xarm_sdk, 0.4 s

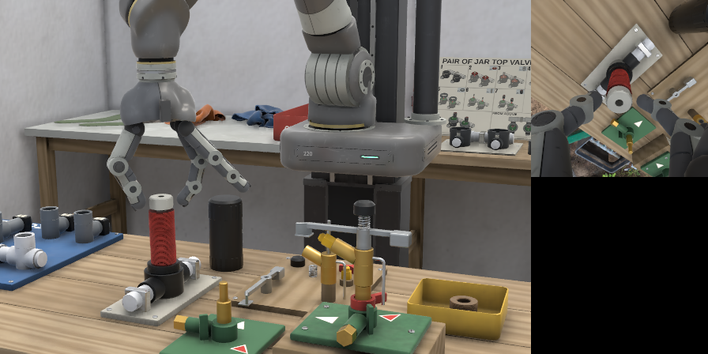R 591 -134 172, 0 0 -100, -63 78 0, 47, tips 0 -36 176, 30 124 157, 0 35 178, -30 123 158. Camera 1680 459 456, -91 -35 -21, -36 93 -1
arm.set_servo_cartesian([590.6, -134.0, 172.0, 180.0, 0.1, -141.0])
arm.set_gripper_position(265)
arm.move_thumb(0.0, -36.2, 176.3)
arm.move_index(30.3, 124.2, 157.2)
arm.move_middle(0.0, 34.5, 178.2)
arm.move_ring(-30.3, 123.2, 158.4)

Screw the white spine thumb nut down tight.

arm.set_servo_cartesian([590.6, -134.2, 171.8, 180.0, 0.1, -142.5])
arm.set_gripper_position(181)
arm.move_thumb(0.0, -26.8, 176.3)
arm.move_index(30.3, 124.4, 156.9)
arm.move_middle(0.0, 26.5, 178.1)
arm.move_ring(-30.3, 124.7, 157.4)
